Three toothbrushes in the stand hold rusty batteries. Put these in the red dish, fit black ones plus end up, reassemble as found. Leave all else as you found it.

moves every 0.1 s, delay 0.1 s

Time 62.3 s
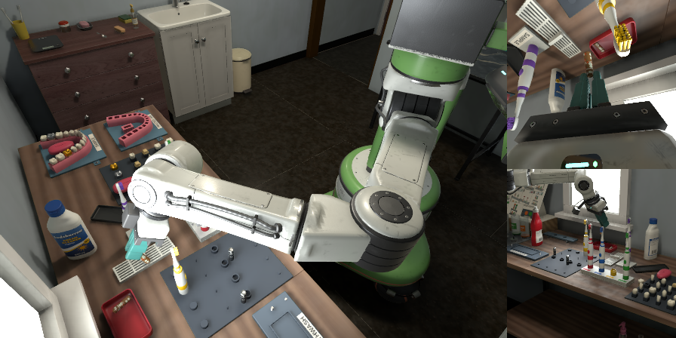C543 R440643335453587484530499405009e545593317

R498522454502505495500
R498524462502505496500
R498525472501504497500
R499521484500502498500e495509503
R500515494
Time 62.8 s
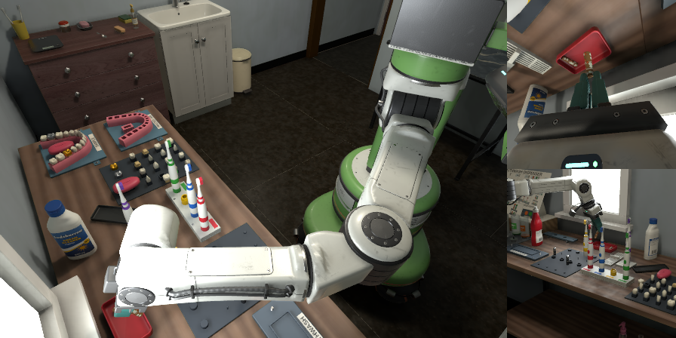C543 R438656313459591491522500402009e545603318

R500507499
R500503500
hold
hold
R500502501
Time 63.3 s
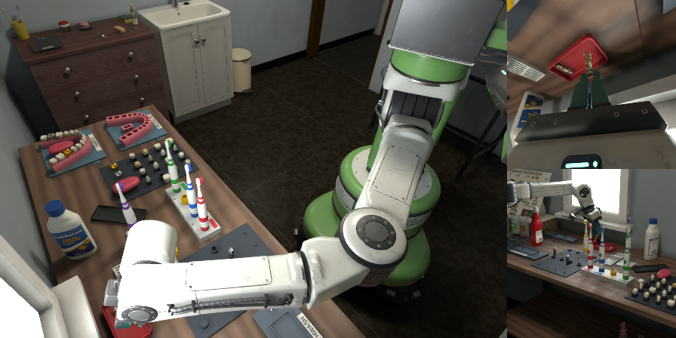C543 R438660311460591491521500402009e544605318

R500506500
R500511500
R500513500
R500511500
R500507500500500500516
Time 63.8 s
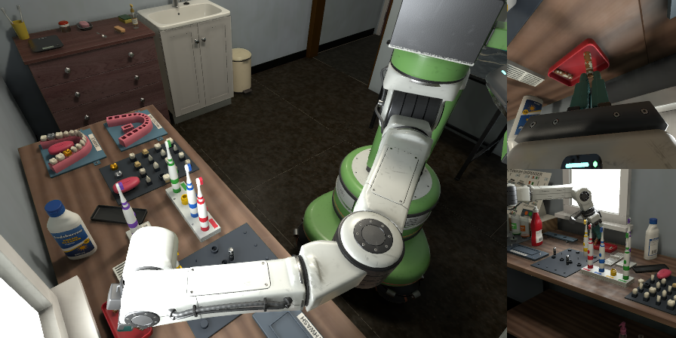C543 R438665311460591491521500402009e544607318

R500503500
hold
hold
hold
hold
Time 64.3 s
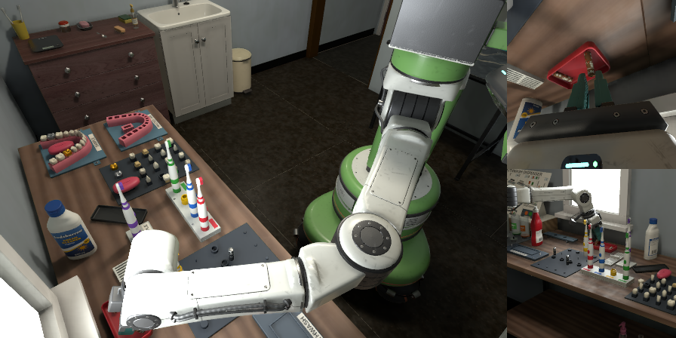C543 R438667311460591491521500402020e544609319

hold
hold
hold
hold
R501494500
